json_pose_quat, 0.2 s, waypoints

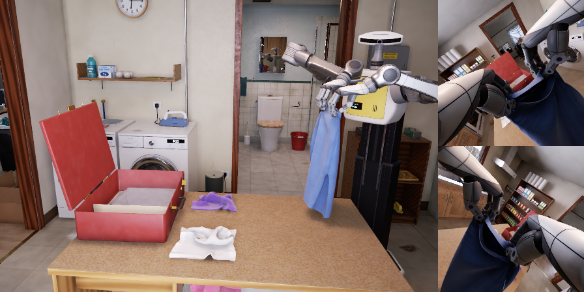R 619 86 493, 31 -1 -95, 93 -21 30, 2, tips 18 48 131, 18 67 136, 6 65 136, -12 58 131. L 685 176 492, 14 -27 -95, -58 75 -30, 0, tips 19 -53 130, 26 -65 136, 7 -64 136, -11 -57 132. Base. Camera 1932 928 729, -62 -74 -27, -77 64 1
{"right": {"position": [0.619, 0.086, 0.493], "rotation": [0.102, 0.768, 0.621, 0.116], "gripper": 0.002, "thumb": [0.018, 0.048, 0.131], "index": [0.018, 0.067, 0.136], "middle": [0.006, 0.065, 0.136], "ring": [-0.012, 0.058, 0.131]}, "left": {"position": [0.685, 0.176, 0.492], "rotation": [0.024, -0.316, 0.936, -0.154], "gripper": 0.000, "thumb": [0.019, -0.053, 0.130], "index": [0.026, -0.065, 0.136], "middle": [0.007, -0.064, 0.136], "ring": [-0.011, -0.057, 0.132]}, "base": [0.000, 0.000, 0.000]}

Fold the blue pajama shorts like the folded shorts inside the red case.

{"right": {"position": [0.627, 0.070, 0.516], "rotation": [0.104, 0.757, 0.634, 0.119], "gripper": 0.000, "thumb": [0.022, 0.080, 0.113], "index": [0.021, 0.040, 0.125], "middle": [0.006, 0.051, 0.129]}, "left": {"position": [0.689, 0.163, 0.515], "rotation": [0.029, -0.331, 0.930, -0.156], "thumb": [0.022, -0.081, 0.114], "index": [0.021, -0.039, 0.124], "middle": [0.006, -0.050, 0.129], "ring": [-0.011, -0.056, 0.132]}}
